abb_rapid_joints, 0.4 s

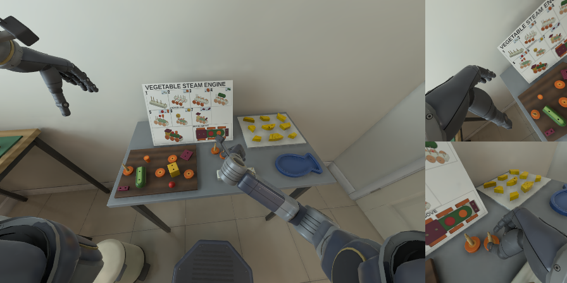R joints 29 33 -81 106 -15 -89 121, 515 -48 47, 51 41 -76, 62 -79 -1, 15, tips 15 26 124, 15 67 125, 7 44 66, -10 42 59, -22 41 53. L joints 73 95 -43 91 84 -102 16, 452 387 358, 0 0 -100, -100 0 0, 96, tips 15 12 123, 21 -106 124, 4 -106 125, -13 -107 122, -28 -104 102. Torso joints 579. Base. Camera 112 4 578, 66 2 -75, 3 -100 0
T_ROB_R: MoveAbsJ [28.7,32.8,-80.8,106.2,-15.2,-88.9,121.0], vmax, fine, tool0;
T_ROB_R: g_MoveTo 14.6;
T_ROB_R: Set_thumb [15.4,25.9,124.3];
T_ROB_R: Set_index [15.2,67.1,125.5];
T_ROB_R: Set_middle [6.8,43.9,66.4];
T_ROB_R: Set_ring [-10.0,41.8,58.9];
T_ROB_R: Set_little [-21.8,40.5,53.4];
T_ROB_L: MoveAbsJ [73.5,94.9,-43.0,91.2,84.3,-101.6,16.3], vmax, fine, tool0;
T_ROB_L: g_MoveTo 96.0;
T_ROB_L: Set_thumb [15.1,12.0,123.1];
T_ROB_L: Set_index [21.1,-105.7,124.2];
T_ROB_L: Set_middle [4.0,-106.2,125.3];
T_ROB_L: Set_ring [-12.5,-106.9,121.5];
T_ROB_L: Set_little [-28.1,-104.4,102.2];
Set_torso [579.1];
Set_base [0.0,0.0,0.0];

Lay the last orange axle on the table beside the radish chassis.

T_ROB_R: MoveAbsJ [15.0,40.5,-73.1,111.5,-9.6,-102.2,120.0], vmax, fine, tool0;
T_ROB_R: g_MoveTo 15.5;
T_ROB_R: Set_thumb [15.4,25.1,124.3];
T_ROB_R: Set_index [15.1,68.2,125.5];
T_ROB_R: Set_middle [6.0,43.5,71.4];
T_ROB_R: Set_ring [-9.9,41.3,64.1];
T_ROB_R: Set_little [-21.4,39.5,58.4];
T_ROB_L: MoveAbsJ [73.4,94.9,-43.0,91.2,84.3,-101.6,16.2], vmax, fine, tool0;
